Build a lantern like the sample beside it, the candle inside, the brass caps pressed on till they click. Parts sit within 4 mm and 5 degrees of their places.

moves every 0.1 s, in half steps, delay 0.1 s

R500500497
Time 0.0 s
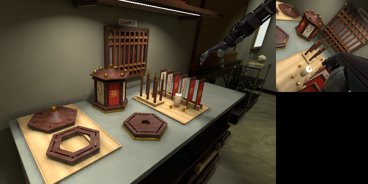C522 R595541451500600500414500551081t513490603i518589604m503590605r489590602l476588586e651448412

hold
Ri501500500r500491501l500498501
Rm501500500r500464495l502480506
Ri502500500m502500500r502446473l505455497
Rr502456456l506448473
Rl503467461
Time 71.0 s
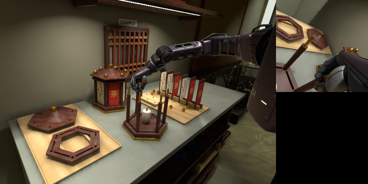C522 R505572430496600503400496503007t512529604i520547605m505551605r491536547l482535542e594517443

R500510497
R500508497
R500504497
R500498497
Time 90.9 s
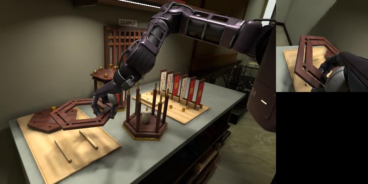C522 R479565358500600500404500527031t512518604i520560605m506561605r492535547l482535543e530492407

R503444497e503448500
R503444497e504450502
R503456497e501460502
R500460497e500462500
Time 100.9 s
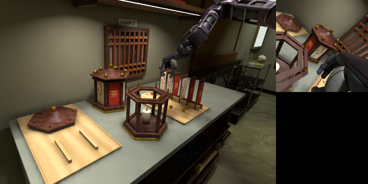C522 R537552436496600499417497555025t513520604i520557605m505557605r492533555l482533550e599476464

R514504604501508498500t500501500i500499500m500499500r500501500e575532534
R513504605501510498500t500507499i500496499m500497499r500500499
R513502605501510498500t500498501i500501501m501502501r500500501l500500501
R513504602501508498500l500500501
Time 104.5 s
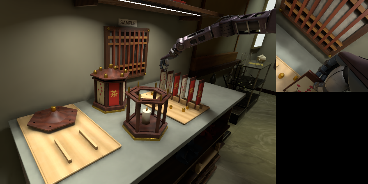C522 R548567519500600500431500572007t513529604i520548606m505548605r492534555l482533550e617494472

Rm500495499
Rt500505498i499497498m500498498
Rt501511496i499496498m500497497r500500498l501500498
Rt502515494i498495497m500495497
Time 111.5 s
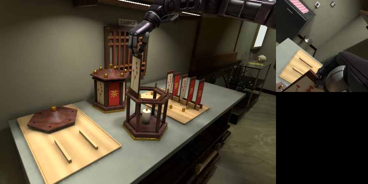C522 R501525401492600504417496444000t512532604i520545606m505545605r491536547l482535543e579473448

Rt502513495
R502498497
hold
hold
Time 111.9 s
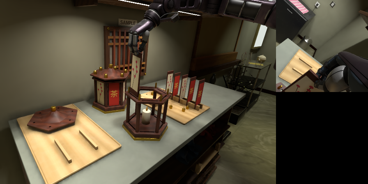C522 R501524401492600504417496444000t513532604i520546606m505545605r491536547l482535543e579473448

hold
R501498496499500502500
R501498496496500502500
R502500497
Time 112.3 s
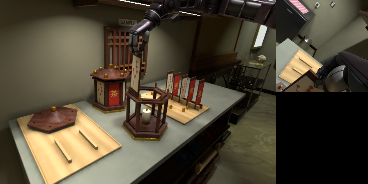C522 R501524401492600504417495444000t513532604i520546606m505545605r491536547l482535543e579473448

R501504498
R501506498
R501506496
R503504492
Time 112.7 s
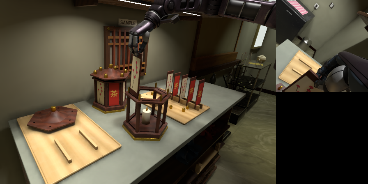C522 R501525401492600502417494444000t513532604i520546606m505545605r491536547l482535543e580474448

R504502491
R502500497497500500500
R498500503494500498500
R495502506494500495500
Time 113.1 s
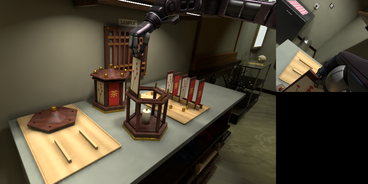C522 R501526400491600501417494444000t513532604i520546606m505545605r491536547l482535543e580474449

R494504508495500496500
R495504506497500498500
hold
hold
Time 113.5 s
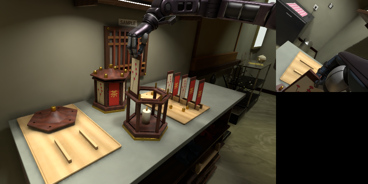C522 R500526402494600497417494444000t513532604i520546606m505545605r491536547l482535543e579477449

R502500497500500500500
R500514497
R500530497
R500554497
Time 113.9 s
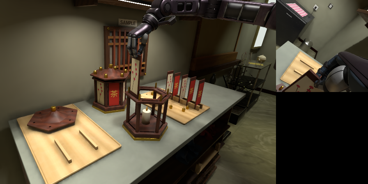C522 R500527402494600497417494444000t513532604i520546606m505545605r491536547l482535543e579478449

R502572497e496532499
R502586497e495538496
R501586496
R500584497
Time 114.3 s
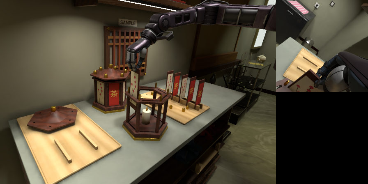C522 R500542403494600497417494444000t513532604i520546606m505545605r491536547l482535543e578485449

R501578498
R502562497
R501540498
R502518497
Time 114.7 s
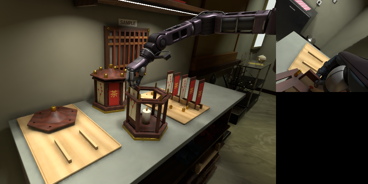C522 R500558403495600497417494444000t513532604i520546606m505545605r491536547l482535543e577495447

R502506497
hold
hold
R500498497
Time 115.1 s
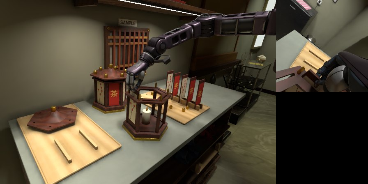C522 R500561403494600497417493444000t513532604i520546606m505545605r491536547l482535543e577497447

R500498497500498497500
R500500497
R501502496
R501502496500500500500
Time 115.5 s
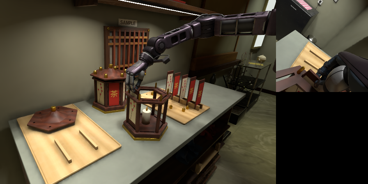C522 R500561403496600496418494444000t513532604i520546606m505545605r491536547l482535543e577498447

R500506497
R500508497
R501508498
R502508497
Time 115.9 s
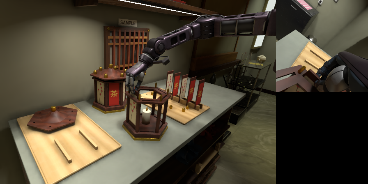C522 R500563403496600496418494444000t513532604i520546606m505545605r491536547l482535543e576499446

R502510497
R501510496
R500508497
R501508498
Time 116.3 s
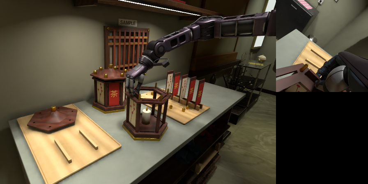C522 R500565403496600496418494444000t513532604i520546606m505545605r491536547l482535543e576500446

hold
hold
hold
hold
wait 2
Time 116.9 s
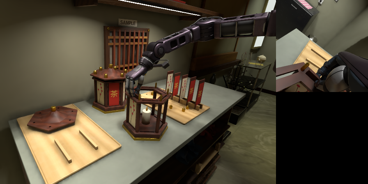C522 R500566403496600496418494444000t513532604i520546606m505545605r491536547l482535543e576501446

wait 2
Rt500508497i499495498m500496498
Rt500501500i500499500m500499500
Rt500498500i500502500m500502500
Rt500496500i500504500m500504500
R500500497t500494500i500507500m500507500r500499501l500500501
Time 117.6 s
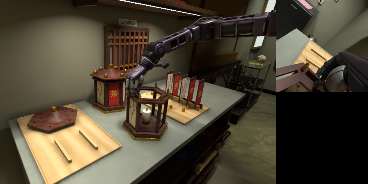C522 R500566403496600496418494444003t513531605i520547606m505546606r491536547l482535543e576501446

Rt500493500i500506500m500506500l500499503
Rt500493500r500498505l500499502
Rt499494500i500501499r500499504l501498504
R502494497l500500503
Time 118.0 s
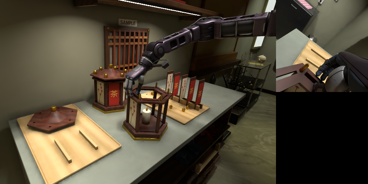C522 R500566403496600496418494444014t513526604i520553606m505553606r491535549l481534545e576501445

R502480497r500500502
R501466498t500497500i500504500m500504499l500500501
R503458500500502500500t500499500r500500502l500500501
R508462506500504500500m500503500
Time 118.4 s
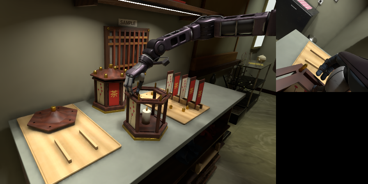C522 R500562403496600496418494444020t512522604i520554605m505554605r492534552l481534548e577499446

R520470520500510500500r500500502l501500501
R534478541501518498500t500501500r500500502
R546480562501526498500e545462549
R553484576501532498500l500499501e556466552
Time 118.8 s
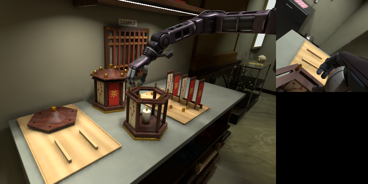C522 R504556408496600497413495450023t512521604i520557605m505557605r492534555l482533549e581493452

R557486584501536498500e569472555
R561488589500538497500e577484554
R562492590500540497500e577496548
R563494588501540498500e582496544
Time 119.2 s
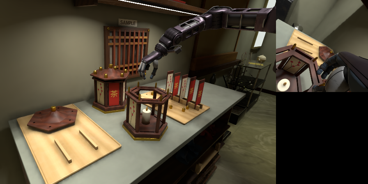C522 R516553426496600498404496474023t512522604i520557605m505557605r492534555l482533550e595487463

R562500587501538498500
R562504587500538497500
R562504587500538497500
R562504590501538498500
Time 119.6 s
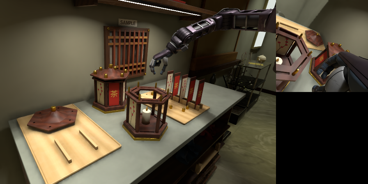C522 R529552445497600499400497503023t512522604i520557605m505557605r492534555l482533550e612487471

R562504590501538498500e574504516
R563504588500538497500e566498510
R562504587500538497500
R562504587501538498500
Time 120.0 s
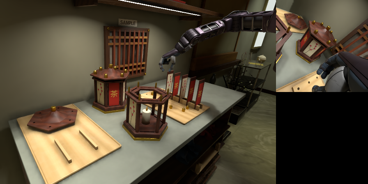C522 R543554465498600500405498531023t512522604i520557605m505557605r492534555l482533550e628488475

R562504590501538498500
R561506589500538497500
R559508585500536497500
R552508577501532498500
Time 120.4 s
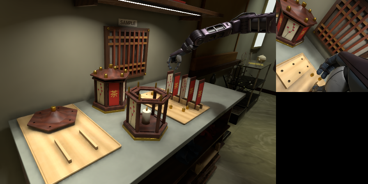C522 R556555484499600500417499556023t512522604i520557605m505557605r492534555l482533550e641490475

R541508561501526498500
R529510542501518498500
R517516521501510498500
R505516506
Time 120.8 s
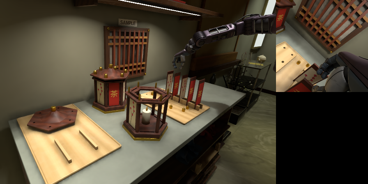C522 R566557498500600500429500571023t512522604i520557605m505557605r492534555l482533550e646491474

R500510500500502500500e496496502
R500502497
hold
hold
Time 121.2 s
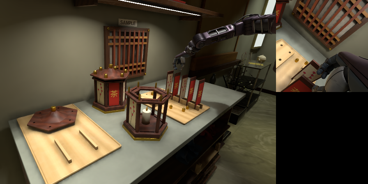C522 R567559499500600500431500572023t512522604i520557605m505557605r492534555l482533550e646491475

R500514497m500499500e493498500
R500528497t501505499i499498500m500497499r500500499l501500499e486498502
R500534497t500504500i500496500m500495500r500499500l501500500e487506500
R500532500i500496500m500495500e490514500
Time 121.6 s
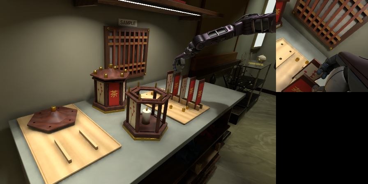C522 R567562499500600500431500572021t512523604i520557605m505556605r492534555l482533550e644491475

R501520498t500502501i500496500m500496500r500500501e494506501
Rt500502501i500496500m500495500e497500500
Rt500503500i500496500m500495500
Rt500505500i500495500m500495500
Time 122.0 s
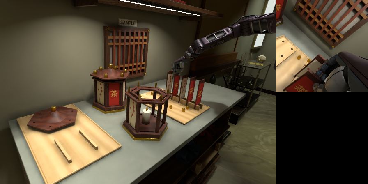C522 R567567500500600500431500572012t513527604i520551605m505550605r492534556l482532550e643492475

Rt500505500i500495500m500495500
Rt500504500i500495500m500495500
Rt500500499i500495500m501500500
Rt500504499i500499500m500498499
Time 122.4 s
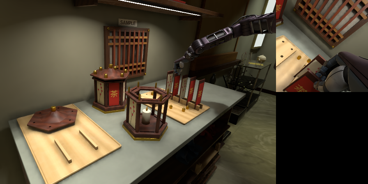C522 R567567499500600500431500572003t513530605i520546605m505545606r492534556l482533550e643492475

Rt501510497i499498499m500496498r500500498l500500499
Rt501515495i499496497m499494496l500500498
R498498499t501514495i498495497m499493496r500500497
Rt501514495i498494497m499492496l501500498
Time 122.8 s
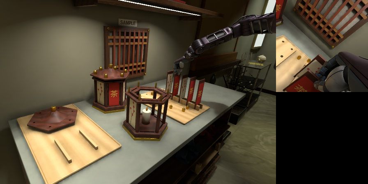C522 R567567500500600500431500572001t513532604i520545605m505545606r492534554l482533549e643492475

Rr500500498l501500498
Ri499494498r500500498
Rr500500498l500500498
hold
R500492497r500500498l500500498
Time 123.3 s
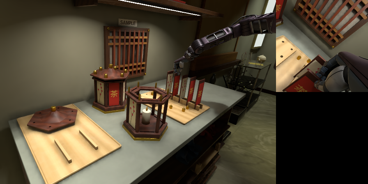C522 R567567500500600500431500572000t512532604i519545605m505545605r492533551l483533546e643492475

R500480497
R500466497
R500458497r500501498l500501499
R492454487501498498500
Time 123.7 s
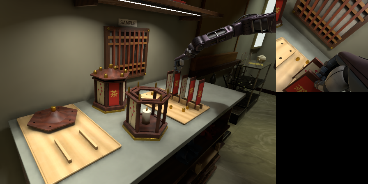C522 R567562500500600500431500572000t512532604i519545605m505545605r492533549l482533545e644491475

R479452471501496498500
R463448452503494500500
R450444437503492500500
R443444426501492498500
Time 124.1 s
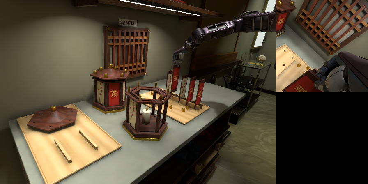C522 R561551493500600501429499570000t512532604i519545605m505544605r492534548l482534544e644488475

R440444424500492500500
R440446424502490501500e444474498
R440446424503490500500e441470495
R439448421503490500500e436472492
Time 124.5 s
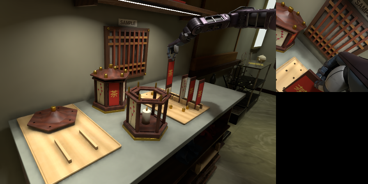C522 R548540478500600503424498565000t512532604i519545605m505544605r492534548l482534544e633484475

R439450421502490501500e432472486
R438448423502490501500e433466482
R438448423502490501500
R439448421500490500500e426462469
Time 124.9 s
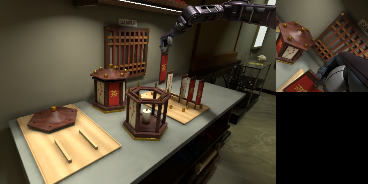C522 R535529462500600504420497559000t512532604i519545605m505544605r492534548l482534544e618477472

R439448421500492500500e431448462
R439450421503492500500e429444454
R438454423504490501500e432450448
R434458422503490502500e432460444
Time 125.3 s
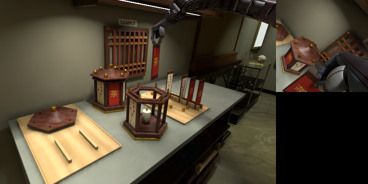C522 R521519446500600505416497554000t512532604i519545605m505544605r492534548l482534544e603467464

R431464422502490501500
R428476423502490501500
R425494423503490502500
R432518434503492502500
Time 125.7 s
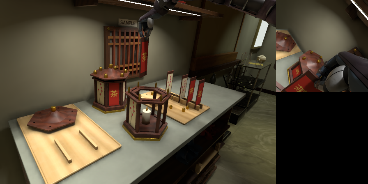C522 R506512430499600507412496548000t513532604i519545605m505544605r492534548l482534544e588462452

R446540449503494502500e449524451
R465548466
R485542484
R499526494
